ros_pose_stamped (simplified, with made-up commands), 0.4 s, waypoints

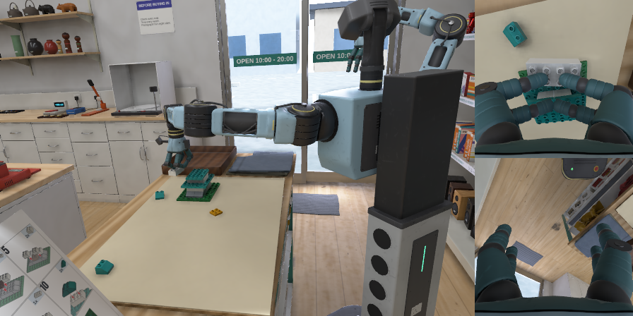R 360 -309 426, 0 0 -100, 0 100 0, 112, tips 19 -66 131, 19 66 131, -19 66 131, -19 -66 131. L 528 453 100, 1 0 -100, 67 -74 0, 12, tips 19 13 109, 19 -15 110, -19 -7 105, -19 7 105. Base. Camera -613 776 518, 85 -42 -31, -46 -88 -6
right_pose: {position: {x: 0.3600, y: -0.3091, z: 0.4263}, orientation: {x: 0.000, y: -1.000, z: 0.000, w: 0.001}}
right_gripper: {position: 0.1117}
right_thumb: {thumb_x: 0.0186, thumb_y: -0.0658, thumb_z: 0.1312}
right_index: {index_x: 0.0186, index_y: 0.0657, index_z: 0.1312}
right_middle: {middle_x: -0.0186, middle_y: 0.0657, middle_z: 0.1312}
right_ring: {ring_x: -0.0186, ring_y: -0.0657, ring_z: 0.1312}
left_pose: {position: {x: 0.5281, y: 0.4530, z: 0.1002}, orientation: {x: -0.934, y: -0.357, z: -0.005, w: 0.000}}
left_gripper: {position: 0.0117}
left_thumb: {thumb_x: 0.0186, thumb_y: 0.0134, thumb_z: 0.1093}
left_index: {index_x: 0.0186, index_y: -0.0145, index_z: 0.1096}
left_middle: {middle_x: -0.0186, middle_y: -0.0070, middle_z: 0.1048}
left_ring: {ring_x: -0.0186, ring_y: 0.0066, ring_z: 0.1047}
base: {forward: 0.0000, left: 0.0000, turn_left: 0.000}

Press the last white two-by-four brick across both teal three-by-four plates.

right_pose: {position: {x: 0.3593, y: -0.3092, z: 0.4264}, orientation: {x: 0.000, y: -1.000, z: -0.001, w: 0.001}}
left_pose: {position: {x: 0.4735, y: 0.3929, z: 0.1175}, orientation: {x: -0.903, y: -0.430, z: -0.003, w: 0.000}}
left_gripper: {position: 0.0000}
left_thumb: {thumb_x: 0.0186, thumb_y: 0.0069, thumb_z: 0.1053}
left_index: {index_x: 0.0186, index_y: -0.0056, index_z: 0.1034}
left_middle: {middle_x: -0.0186, middle_y: -0.0065, middle_z: 0.1042}
left_ring: {ring_x: -0.0186, ring_y: 0.0061, ring_z: 0.1039}
